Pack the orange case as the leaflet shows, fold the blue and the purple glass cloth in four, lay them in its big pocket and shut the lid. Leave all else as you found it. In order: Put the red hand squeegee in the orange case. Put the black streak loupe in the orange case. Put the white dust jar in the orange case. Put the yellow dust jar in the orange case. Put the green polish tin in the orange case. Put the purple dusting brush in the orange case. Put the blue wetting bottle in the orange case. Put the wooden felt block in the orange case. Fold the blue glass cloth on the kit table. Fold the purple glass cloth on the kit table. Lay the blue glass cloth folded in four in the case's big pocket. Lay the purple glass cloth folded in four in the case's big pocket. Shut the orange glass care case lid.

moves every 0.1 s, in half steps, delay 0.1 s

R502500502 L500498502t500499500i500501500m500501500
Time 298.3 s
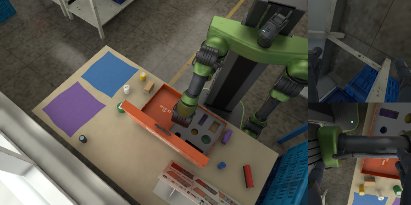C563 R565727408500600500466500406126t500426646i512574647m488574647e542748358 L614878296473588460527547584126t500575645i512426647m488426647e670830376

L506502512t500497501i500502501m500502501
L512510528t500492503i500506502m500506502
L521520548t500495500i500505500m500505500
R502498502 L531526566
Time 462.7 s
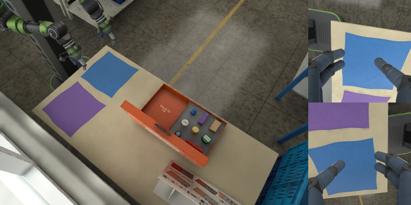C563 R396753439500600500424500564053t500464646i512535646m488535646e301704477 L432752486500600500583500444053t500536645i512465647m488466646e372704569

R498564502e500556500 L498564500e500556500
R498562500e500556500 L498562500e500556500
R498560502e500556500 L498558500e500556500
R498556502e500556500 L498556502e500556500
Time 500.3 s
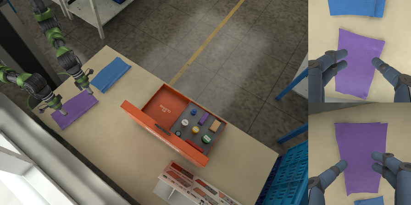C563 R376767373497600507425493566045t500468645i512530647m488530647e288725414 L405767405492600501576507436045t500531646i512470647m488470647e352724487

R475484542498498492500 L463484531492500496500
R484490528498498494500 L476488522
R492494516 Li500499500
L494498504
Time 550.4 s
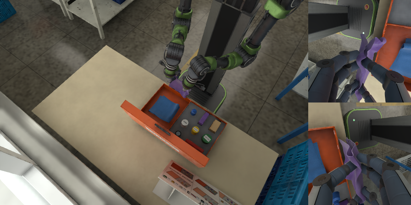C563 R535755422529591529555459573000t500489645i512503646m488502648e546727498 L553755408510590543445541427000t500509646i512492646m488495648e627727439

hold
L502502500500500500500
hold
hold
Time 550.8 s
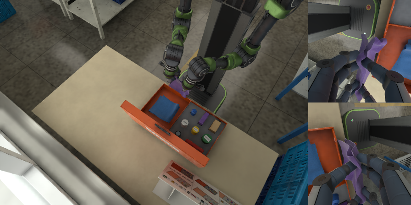C563 R535756422529591531554458573000t500489645i512503646m488502648e546727497 L553755409511589544445542428000t500509646i512492646m488495648e626727439

L502500500
hold
hold
hold
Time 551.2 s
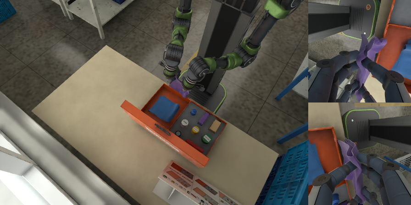C563 R535756422529591531554458573000t500489645i512503646m488502648e545727497 L553755409511589544445542428000t500509646i512492646m488495648e626727439

hold
R498500498 L500500498
R490500490 L492500488
R482500478 L482500476
R475500468 L477500466
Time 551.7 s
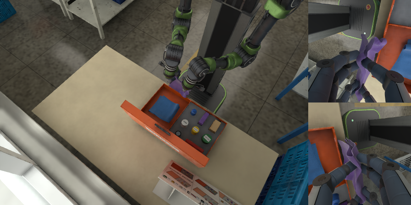C563 R535756421529591531554458573000t500489645i512503646m488502648e545727497 L553755408511589544445542428000t500509646i512492646m488495648e626727438

R471502462 L473502462
R469500460 L473500460
R469500462 L471500462
R471500462 L471500462
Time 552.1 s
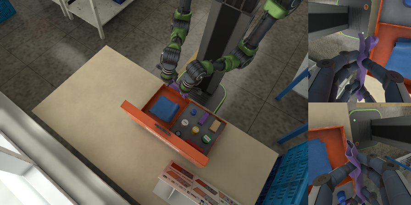C563 R531756416530590531554458573000t500489645i512503646m488502648e544725491 L548756403511589544445542428000t500509646i512492646m488495648e621726435

R471502464 L473502462
R471506464 L473506462
R471508464 L473508462
R471512464 L473512462
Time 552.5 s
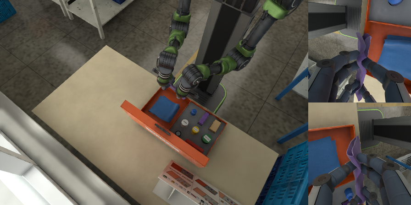C563 R526756410529590531554458573000t500489645i512503646m488502647e541724485 L544756397511589544445542428000t500509646i512492646m488495648e616724431

R473516464 L473514462
R475518466 L475518466
R476516470 L479516468
R482510480 L486512478
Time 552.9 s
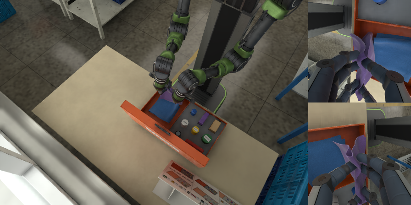C563 R522758404529590531554458573000t500489645i512503646m488502647e539722480 L539758391511589544445542428000t500509646i512492646m488495648e611722427

hold
R496502496
hold
hold
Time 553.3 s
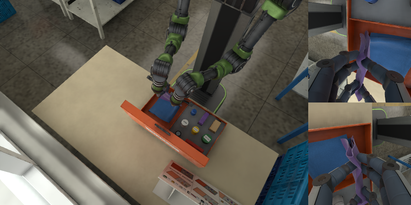C563 R520760401529590531554458573000t500489645i512503646m488502647e538721478 L537760388511589544445542428000t500509646i512492646m488495648e610722425

hold
hold
hold
hold
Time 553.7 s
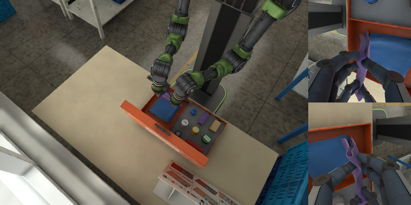C563 R520760401529591531554458573000t500489645i512503646m488502647e538721478 L537759388511589544445542428000t500509646i512492646m488495648e610722425

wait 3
R494492496 L496492494
R490486490 L492486488
R486484484 L488484482
R484488482 L486486480
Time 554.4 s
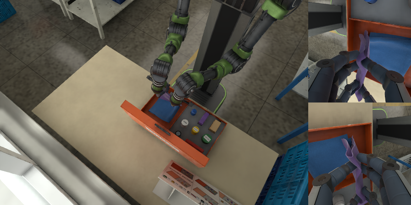C563 R519759401529591530554458573000t500489645i512503646m488502647e538721477 L537759387511589544445542428000t500509646i512492646m488495648e609721425

R482494478 L484494478
R480502478 L482502476
R480508476 L482508476
R480512476 L482512474
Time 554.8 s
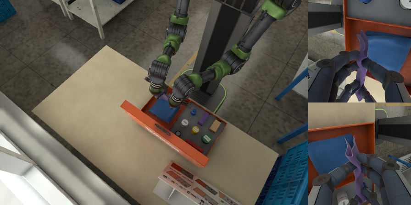C563 R517758397529591531554458573000t500489645i512503646m488502647e536719473 L534757384511589544445542428000t500509646i512492646m488495648e606720422

R480514476 L482514474
R480512478 L482512476
R484508484 L488510482
hold
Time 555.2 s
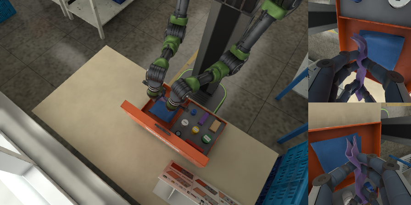C563 R514760393529590531554458573000t500489645i512503646m488502647e534717470 L531759380511589544445543428000t500509646i512492646m488495648e603718419

R496502498
hold
hold
hold
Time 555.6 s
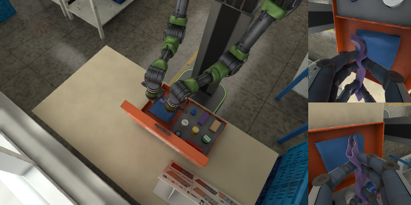C563 R513760392529591531554458573000t500489645i512503646m488502647e534716469 L530760379511589544445542428000t500509646i512492646m488495648e602717419

R494508494 L498508494
R488516486 L492516486500498500500
R484522480498498500500 L488522480
R482524478 L486524478498496502500
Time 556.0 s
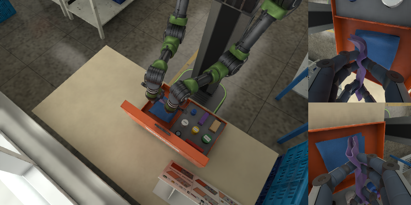C563 R512761391529591531554458573000t500489645i512503646m488502647e534716468 L530761378511589544445542428000t500509646i512492646m488495648e601717418

R482524478498496502500 L484524478
R482524478 L484524480496496502500
R482526480 L486526480
R484528480498498502500 L486528480
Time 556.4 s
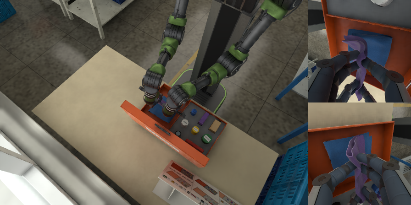C563 R509765387529591531553458574000t500489645i512503646m488502647e532714465 L527765375510590543446541426000t500509646i512492646m488495648e600715416

R484528480496498502500 L488528480498496502500
R484528482496496502500 L488530482
R484530482 L490530484498496502500
R486530484498496502500 L490530484496496502500
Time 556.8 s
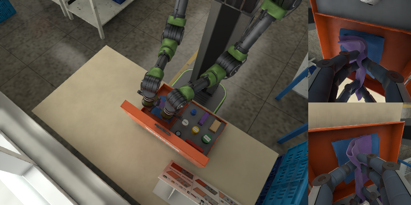C563 R507770384528591530552460575000t500489645i512503646m488502647e531712462 L525769371509590543447541425000t500509646i512492646m488495648e598714414

R486532484 L490532484
R488532486496498502500 L490532486496496502500
R488532488 L492532488
R490530490496498504500 L494530490
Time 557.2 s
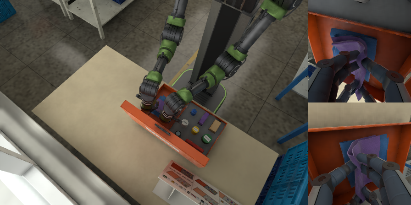C563 R505775381526592530551460576000t500489645i512503646m488502647e529710459 L523774369507591542448539424000t500509646i512492646m488495648e596712413

R494522494 L496522494498498502500
hold
hold
L502502500
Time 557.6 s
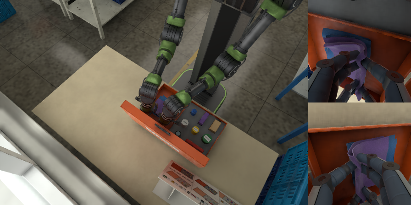C563 R504779380525592529551462577000t500489645i512503646m488502647e529709458 L522778368506591541449538423000t500509646i512492646m488495648e595711412

R500500502
hold
Rt500518491i500488494m500485492 L502498500t500479489i500513494m500517491
Rt500507496i500499498m500498496 Lt500491494i500503497m500505495
Rt500495500i500512500m500512499 Lt500506498i500492499m500491498
